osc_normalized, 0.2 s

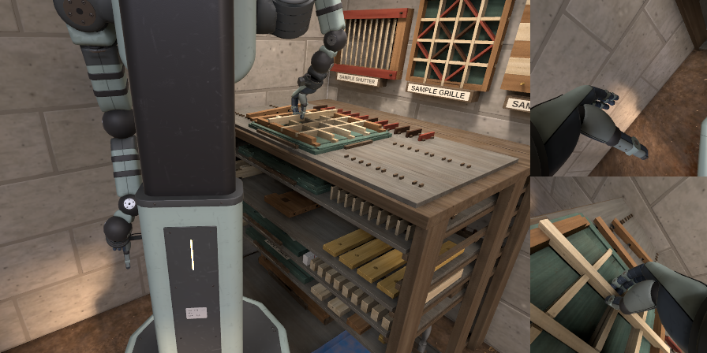R 389 -321 887, -7 -6 -100, 88 46 -9, 5, tips 13 31 104, 20 48 105, 5 49 105, -8 35 47. L 155 257 490, 7 3 -100, -90 -42 -8, 81, tips 13 10 103, 18 -89 104, 3 -89 105, -11 -90 102. Base. Camera -739 -89 1150, 91 -9 -40, -9 -100 3

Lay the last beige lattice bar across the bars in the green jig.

[0.006, 0.004, -0.004, -0.020, 0.018, 0.005, 1.00, 0.000, 0.000, 0.000, 0.000, 0.000, 0.000, 0.000, 0.000, 0.000, 0.000, 0.000, 0.000, 0.001, 0.003, -0.002, 0.000, 0.000, 0.000, -1.00, 0.000, 0.000, 0.000, 0.000, 0.000, 0.000, 0.000, 0.000, 0.000, 0.000, 0.000, 0.000, 0.000, 0.000, 0.000]
